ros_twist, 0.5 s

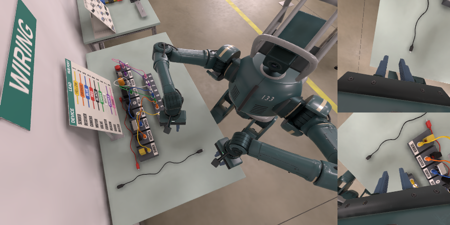R 462 -151 1019, 9 9 -99, 73 -68 0, 30. L 402 90 991, 11 -4 -99, -34 -94 0, 30. Base. Camera 653 77 1740, -29 -38 -88, -74 67 -5

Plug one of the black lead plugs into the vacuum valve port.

right_twist: {linear: {x: 0.075, y: 0.005, z: 0.075}, angular: {x: -0.35, y: 0.24, z: 0.57}}
right_gripper: {position: 0.030}
left_twist: {linear: {x: -0.001, y: -0.053, z: 0.033}, angular: {x: 0.16, y: 0.41, z: 0.00}}
left_gripper: {position: 0.030}
cmd_vel: {linear: {x: 0.000, y: 0.000}, angular: {z: 0.000}}
